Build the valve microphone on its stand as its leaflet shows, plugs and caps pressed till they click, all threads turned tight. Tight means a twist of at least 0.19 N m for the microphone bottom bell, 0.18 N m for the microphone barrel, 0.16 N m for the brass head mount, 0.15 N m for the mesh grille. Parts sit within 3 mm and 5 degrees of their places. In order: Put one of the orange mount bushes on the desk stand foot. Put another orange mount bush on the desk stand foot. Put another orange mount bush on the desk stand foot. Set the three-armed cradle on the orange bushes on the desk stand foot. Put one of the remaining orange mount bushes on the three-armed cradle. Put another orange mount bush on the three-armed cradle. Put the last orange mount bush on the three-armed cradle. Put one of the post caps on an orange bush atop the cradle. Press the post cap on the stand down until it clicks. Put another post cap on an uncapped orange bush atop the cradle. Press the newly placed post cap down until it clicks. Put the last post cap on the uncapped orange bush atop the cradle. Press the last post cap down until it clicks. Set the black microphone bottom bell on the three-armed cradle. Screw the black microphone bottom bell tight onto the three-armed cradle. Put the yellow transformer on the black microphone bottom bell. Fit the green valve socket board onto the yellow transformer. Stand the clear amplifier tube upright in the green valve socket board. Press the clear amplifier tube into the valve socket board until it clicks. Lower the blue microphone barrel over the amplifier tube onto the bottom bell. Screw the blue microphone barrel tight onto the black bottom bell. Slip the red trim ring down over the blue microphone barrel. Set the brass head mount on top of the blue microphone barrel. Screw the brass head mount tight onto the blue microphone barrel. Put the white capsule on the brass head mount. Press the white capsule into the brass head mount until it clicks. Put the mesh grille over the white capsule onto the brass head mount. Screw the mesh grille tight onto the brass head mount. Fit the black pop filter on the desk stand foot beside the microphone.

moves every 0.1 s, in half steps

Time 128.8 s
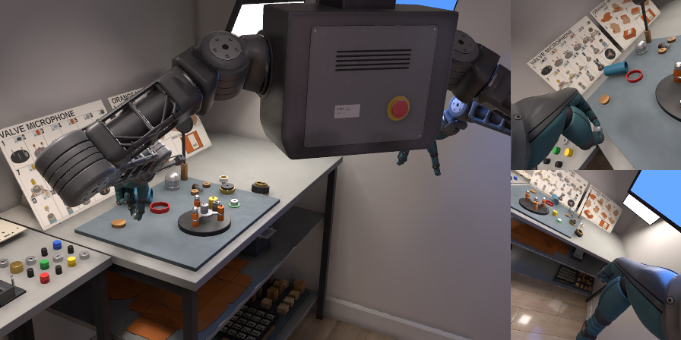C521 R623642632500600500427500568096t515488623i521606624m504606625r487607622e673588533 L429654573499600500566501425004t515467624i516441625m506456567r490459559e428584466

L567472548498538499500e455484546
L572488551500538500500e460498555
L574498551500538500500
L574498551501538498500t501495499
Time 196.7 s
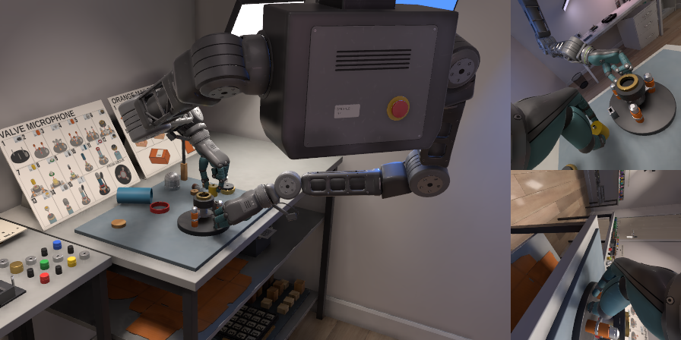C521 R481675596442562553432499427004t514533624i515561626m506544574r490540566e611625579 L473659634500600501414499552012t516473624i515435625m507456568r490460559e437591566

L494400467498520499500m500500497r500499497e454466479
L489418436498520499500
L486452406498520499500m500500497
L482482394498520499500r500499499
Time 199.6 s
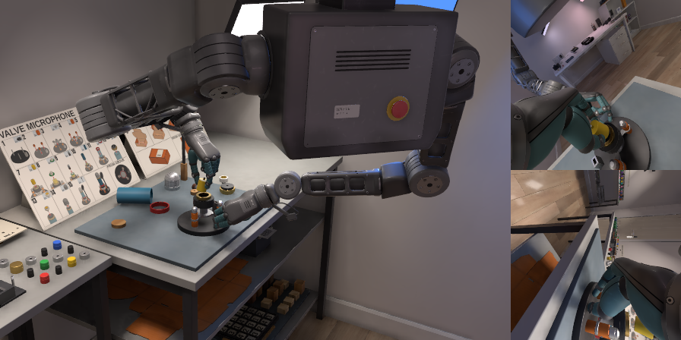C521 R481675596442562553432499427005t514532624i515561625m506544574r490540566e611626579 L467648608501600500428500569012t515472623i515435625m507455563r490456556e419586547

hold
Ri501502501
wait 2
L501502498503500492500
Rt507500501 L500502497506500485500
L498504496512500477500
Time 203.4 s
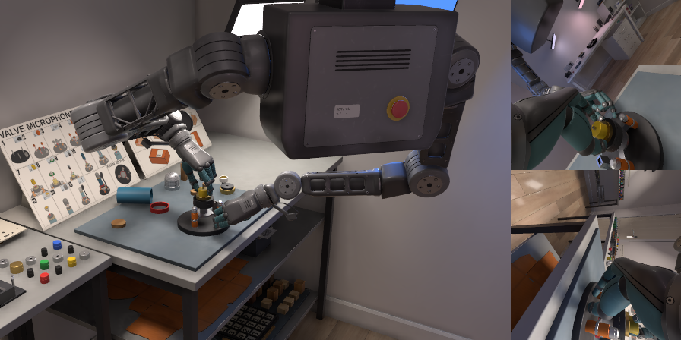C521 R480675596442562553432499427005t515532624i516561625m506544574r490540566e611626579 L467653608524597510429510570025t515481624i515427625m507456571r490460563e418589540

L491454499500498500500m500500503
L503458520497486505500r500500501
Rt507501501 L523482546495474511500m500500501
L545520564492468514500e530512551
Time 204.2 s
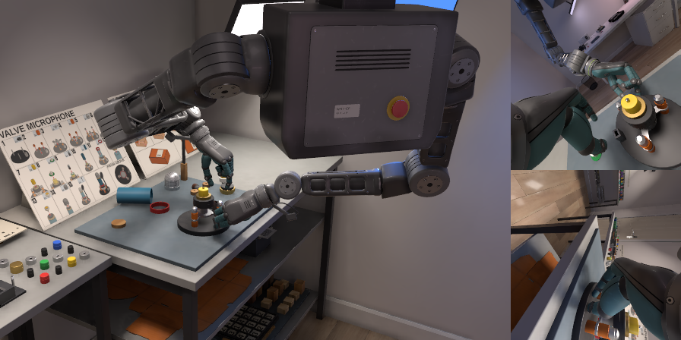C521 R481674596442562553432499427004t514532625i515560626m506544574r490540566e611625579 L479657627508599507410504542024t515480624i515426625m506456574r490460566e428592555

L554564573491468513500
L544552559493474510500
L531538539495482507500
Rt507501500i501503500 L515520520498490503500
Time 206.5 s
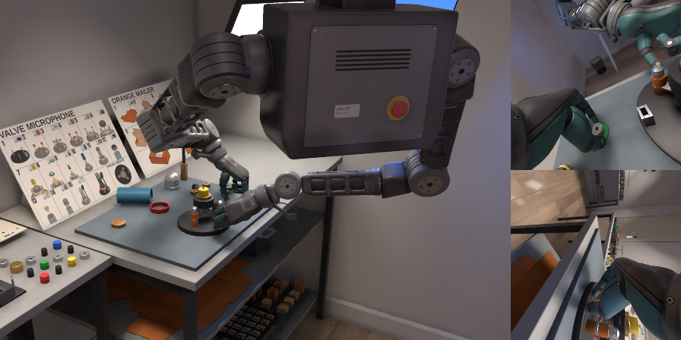C521 R481675596442562553432499427004t514533624i515561626m506544574r490540566e611625579 L488675640499600500403500522014t515474624i515433625m506456574r490460566e447598568

Lt500496500i500505500
Lt500495500i500505500
Ri501502500 Lt500495500i500505500
Lt500498499i500503499
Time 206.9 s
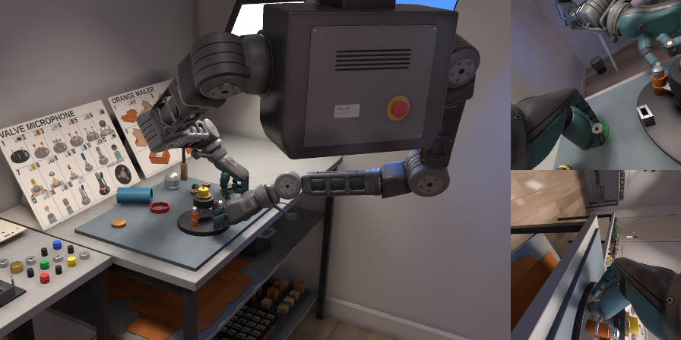C521 R481675596442562553432499427004t514533624i515561625m506544574r490540566e611625579 L488675640500600500403500522009t515471625i515436626m506456574r490460566e447598568

Lt501494498i501507498m500500499r500500499
Lt501489496i502511496m500500497r500500497
hold
Rt506500500 L500496497t501488497i501512496m500500497r500500497
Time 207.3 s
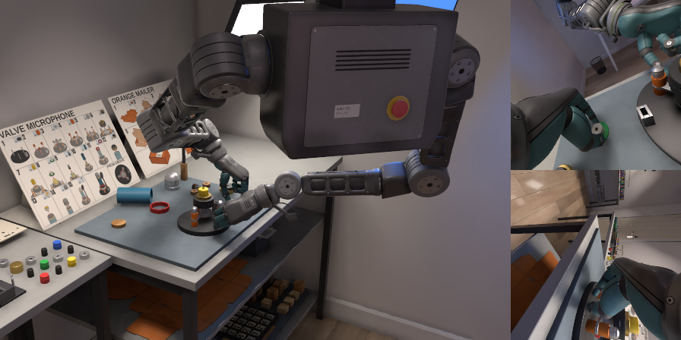C521 R481675596442562553432499427004t514533624i515561625m506544574r490540566e611625579 L488675640499600500403500522009t514471624i516437625m506456571r490460563e447598568

L501478498m500500497r500500497
L500454500500502500500m500500497
L500426500500506500500m500500497r500500497e469472502
Rt507500500 L500406497500510500500e463464503
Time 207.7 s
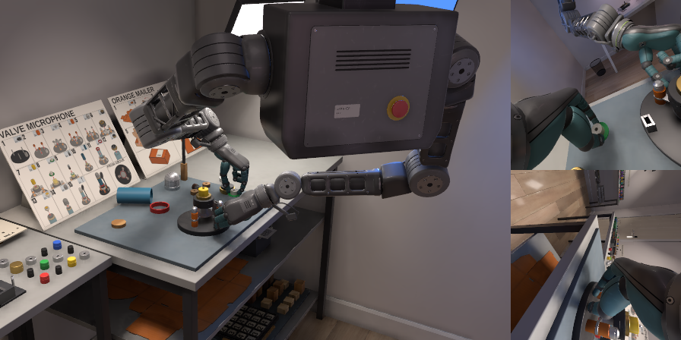C521 R481675596442562553432499427005t514533624i515561625m506544574r490540566e611625579 L488664640499600500403499525009t514471624i515437625m506456568r490460559e443595568

L494398491498514499500m500500497r500499497e461462499
L490402480498514499500
L476416458498514499500m500500497
L462436436498514499500r500499499
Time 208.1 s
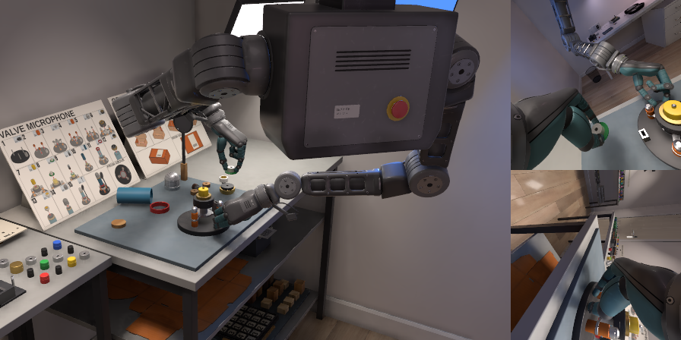C521 R481675596442562553432499427005t514533624i515561625m506544574r490540566e611626579 L485645635499600500406499535009t514471624i515437625m506456564r490459557e434588565

L451464418498514499500
Rt507500501 L448484411498514499500m500499499r500499499
L445498409498512499500
Ri501501502 L447502413500512500500e448482428
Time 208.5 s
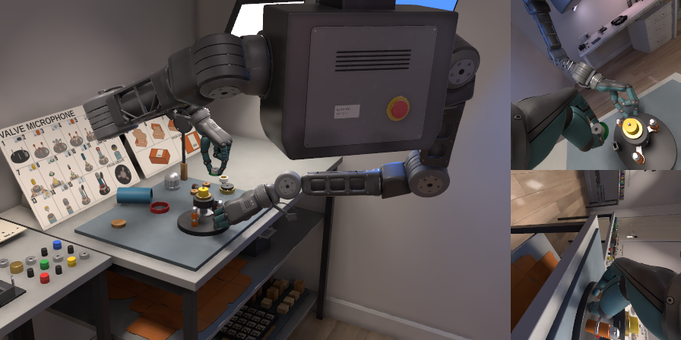C521 R481675596442562553432499427004t514533624i515561625m506544574r490540566e611626579 L474642617500600500410500543010t514471624i515437625m506455563r490458556e421586551

L456508427498512499500
L470512446498508499500
L484512471498504499500
L494506488
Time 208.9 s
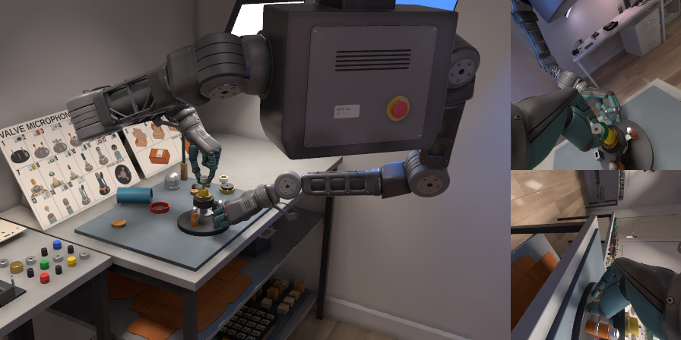C521 R481674596442562553432498427004t514532625i516559626m506544574r490540566e611626579 L468644608500600500412500548010t514471624i515437625m506455563r490457556e415584542

Ri501503500
hold
Ri501503500
hold
Rt506501499
hold
L500502497
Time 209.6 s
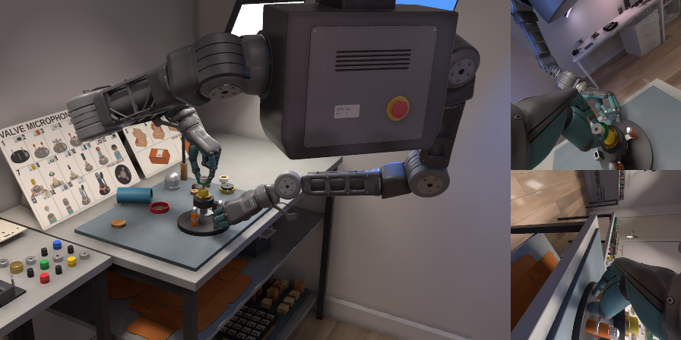C521 R481675596442562553432499427005t514533624i515561625m506544574r490540566e611626579 L468644608500600500412500547010t514471624i515437625m506455563r490457556e415584542

L498508496501500498500
L498516496
Rt506501500 L498516496501500498500
Ri501503501 L501514498
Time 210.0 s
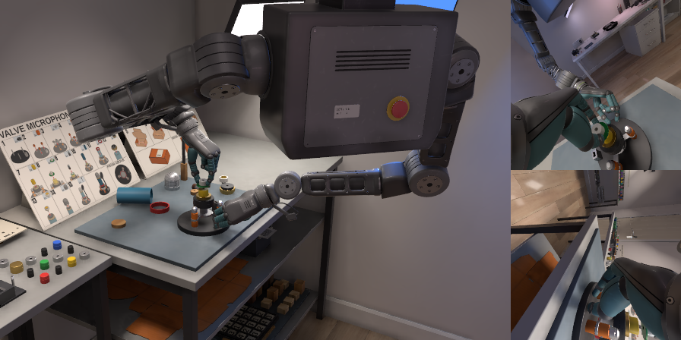C521 R481675596442562553432498427005t514532624i515561625m506544574r490540566e611625579 L468646607501600500412501548010t514471624i515437625m506455563r490457556e415584541

L501512498
L501512498
L500508497
Rt506502501
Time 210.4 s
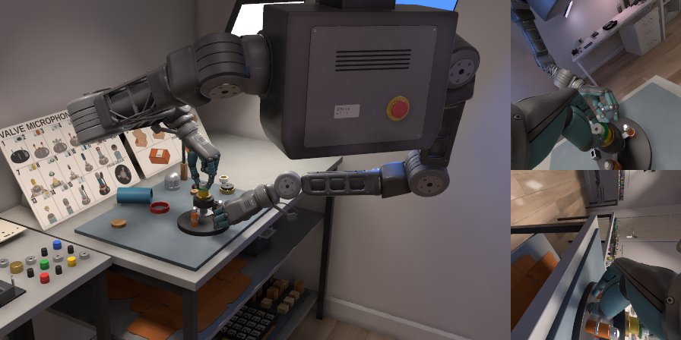C521 R481675596442562553432498427005t514532624i515561625m506544574r490540566e611625579 L468648608501600501412501548010t514470624i515437625m506455563r490457556e416585541

Rt507502501 L501502498
hold
Lt502486496i502514496r500499500
L500506497t503483495i503517494
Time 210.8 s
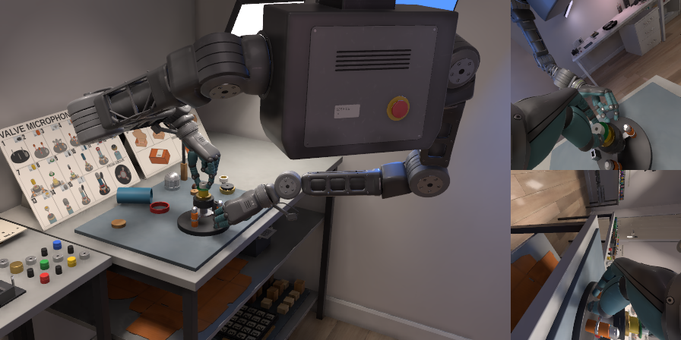C521 R481675596442562553432499427004t514534625i515561626m506544574r490540566e611626579 L468648608501600501412501548009t514470624i515437625m506455563r490457556e416585541

L499510494
Rt507500500 L499516492t503482495
L498524489
L496532485
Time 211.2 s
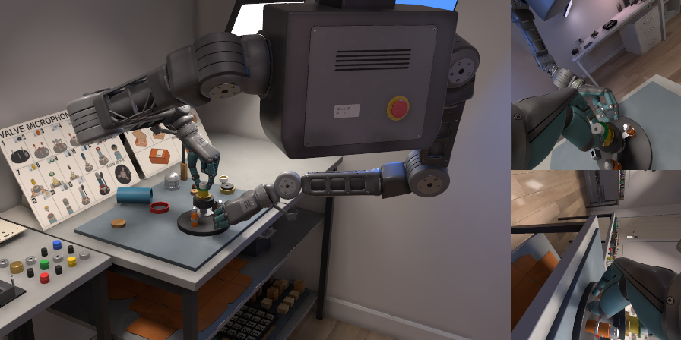C521 R481675596442562553432499427004t514534624i515561626m506544574r490540566e611626578 L468649608502600502412501547009t513470624i515437625m506455563r490457556e416585540

Ri502501500 L496540482
L496540482
hold
Rt506499500i501500501 L497540483
hold
L497536483
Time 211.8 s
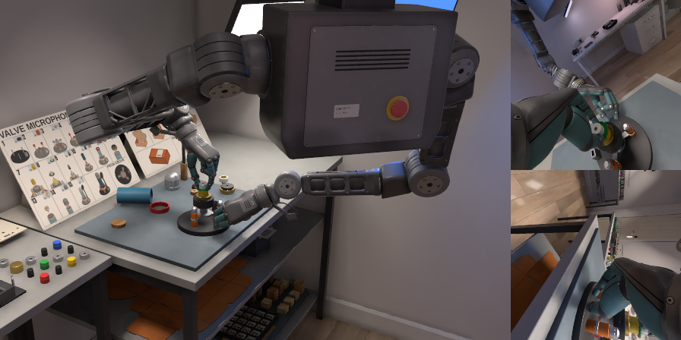C521 R481675596442562553432499427004t514533624i516561625m506544574r490540566e611626578 L467649607502600502412501547009t513470624i515437625m506455563r490457556e415585540

L500520490
Rt506500500 L500504497
L500500497
hold
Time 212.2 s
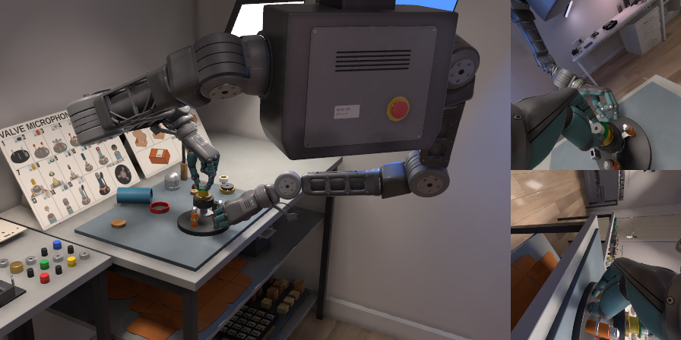C521 R480675596442562553432498427005t514532624i515560625m506544574r490540566e611626579 L467648607501600501412501547009t513469624i515436625m506455563r490457556e416586540

hold
L501502498
Lt503484495
Lt503490497i502512497m500500502r500501502
Lt501501499i500501499m500501505r500501505
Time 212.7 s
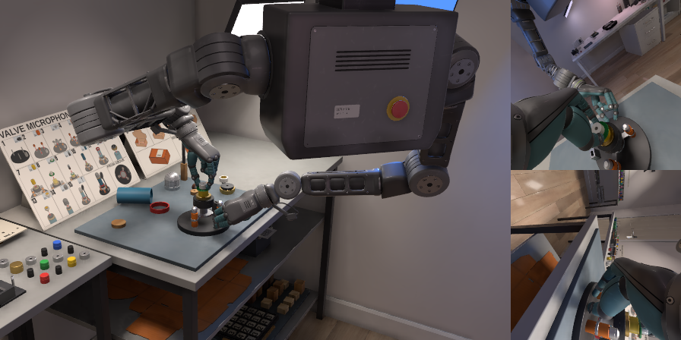C521 R481675596442562553432498427005t514532624i515560626m506544574r490540566e611625579 L467648608501600501412501548009t514469624i515436625m506455563r490457556e416586541

Lt501507500i499494500m500501506r500504508
Rt506501500i501502500 Lt501508501i499492500r500502507
Lt501507501r500501505
Lt500503500i500498500m500500502
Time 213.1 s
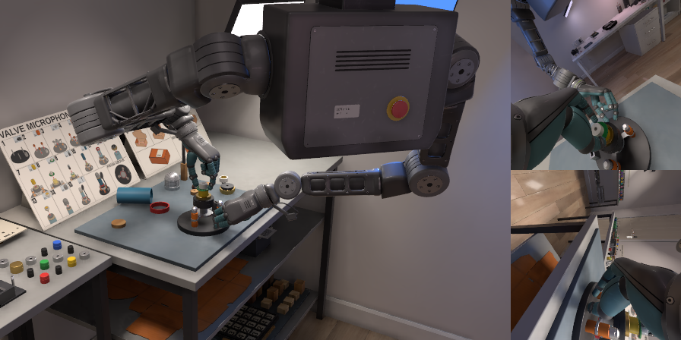C521 R481675596442562553432499427005t514533624i515561625m506544574r490540566e611625579 L467649607501600501412501548019t515477625i515429625m507456569r490460565e416586541

Ri501502501 Lm500500502
L501496498m500500502
L501476498m500500502
L498456499m500500502
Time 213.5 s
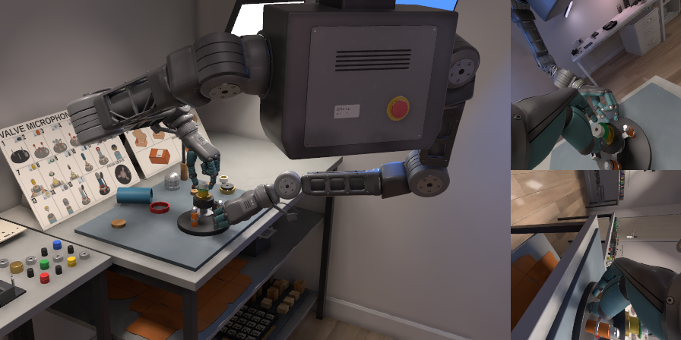C521 R481675596442562553432499427005t514533624i515561625m506544574r490540566e611626579 L467647607501600501412501548020t515477624i515429625m507456572r490460566e416585541

Rt506501501 L498446499m500500502
Rt507501501 L501450498m500500502
L503468500
Ri501501501
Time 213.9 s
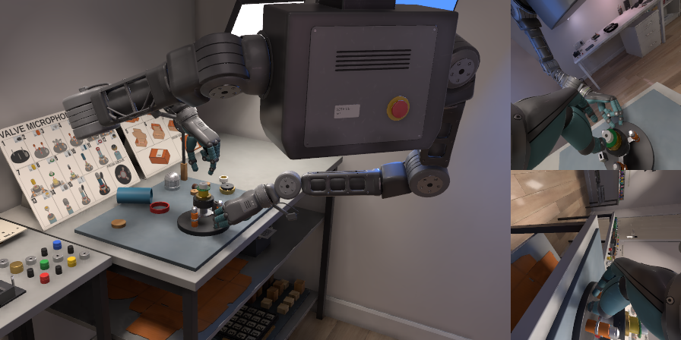C521 R481675596442562553432499427004t514534625i515561625m506544574r490540566e611626579 L467637607501600501412500548020t515477624i515429625m507457574r490460566e414582540

hold
hold
hold
L500506507502496501500
L501514530507486505500
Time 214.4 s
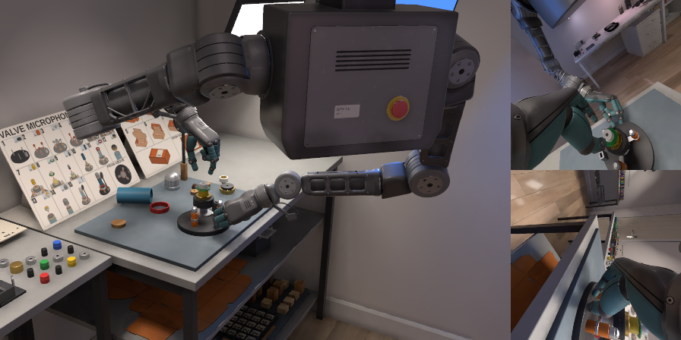C521 R481675596442562553432499427004t514533625i515561626m506544574r490540566e611626579 L467638609500600502411500546020t515477624i515429625m507457574r490460566e414582540

Rt506500500 L502524563511470508500e517520517
Ri501502500 L501534594516454512500e529534525
L498542616521440512500e537546527
L494548631523430512500e547554527
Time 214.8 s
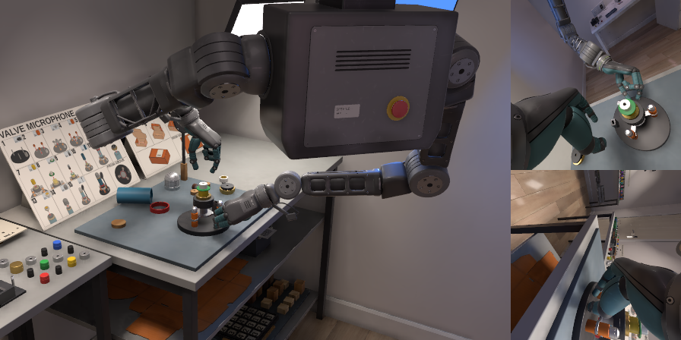C521 R481675596442562553432499427004t514533624i515561625m506544574r490540566e611626579 L466645629490599511401489512020t515477624i515429625m507457574r490460566e419588545

L489552635524422507500e554560524
Rt506499500 L483556630525418503500e559562520
L476558616524420497500e562562513
Ri501501501 L476558596521426495500e563556508
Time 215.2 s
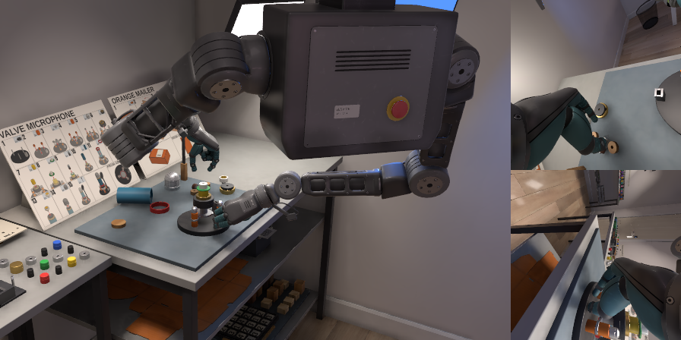C521 R481675596442562553432499427005t514533624i515561625m506544574r490540566e611626579 L462656655482597518410491457020t515477624i515429625m507457574r490460566e431600550

L478558573519434494500e559550503
Ri501501501 L483554552515444493500e552542500
L487544532512458494500e540532496
L492530519508474496500e526520499
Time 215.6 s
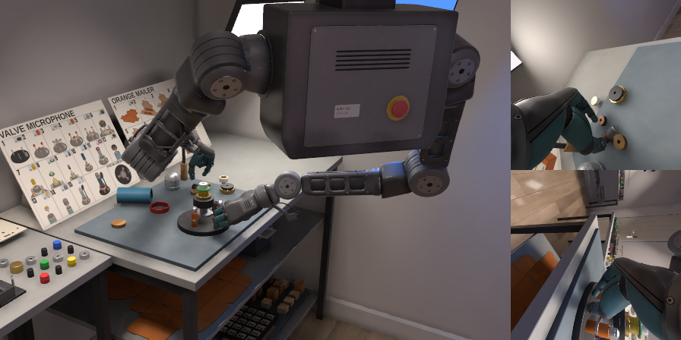C521 R481675596442562553432498427005t514532624i515560626m506544574r490540566e611625579 L459665665480596519431500428020t515477624i515429625m507457574r490460566e442608551

L495514507e511510498
Ri501502500
L501502498
hold
L501502498
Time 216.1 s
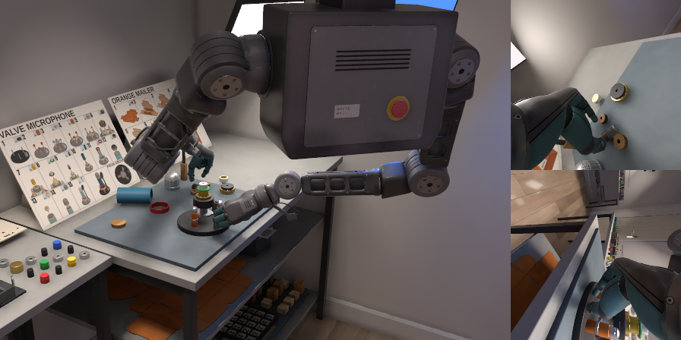C521 R481675596442562553432499427005t514533624i515561625m506544574r490540566e611625579 L458666665480596520432501426020t515477624i515429625m507457574r490460566e443610551

hold
Lt500499500i500502500
Lt501494499i501507499m500500499r500500499
Ri501501501 Lt500499500i500501500m499500500r500500501
Lt501494499i501507499m500500499r500500499
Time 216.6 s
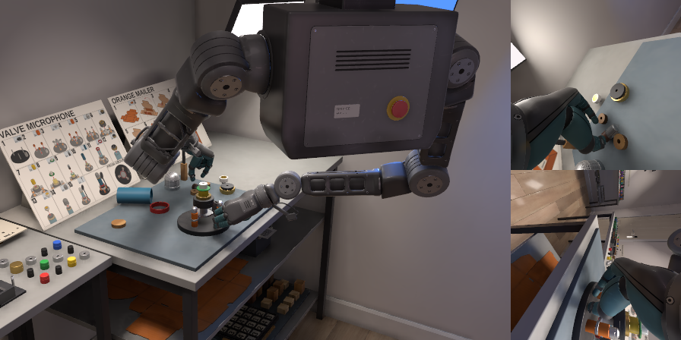C521 R481675596442562553432499427005t514533624i515561625m506544574r490540566e611625579 L458666665480596520432501426015t515474624i515432625m506457574r490460566e443610551

Lt500501501i500498501m500500501r500500501
hold
Rt506500500
Rt507501500
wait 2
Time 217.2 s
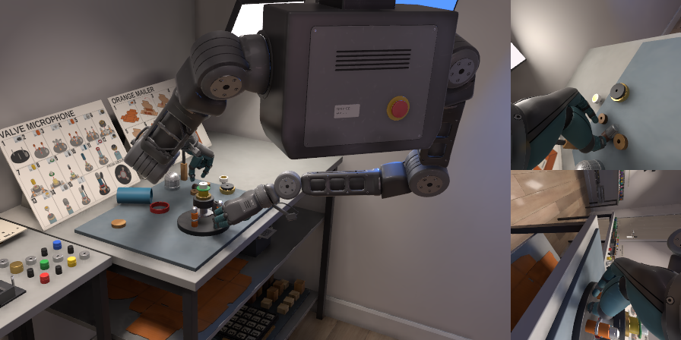C521 R481675596442562553432499427005t514533624i515561625m506544574r490540566e611625579 L458666666480596520432501426017t515475625i516431626m506457574r490460566e443610551

L496520502499498502500
L491538506499496502500
L491544506
L492536504500498500500
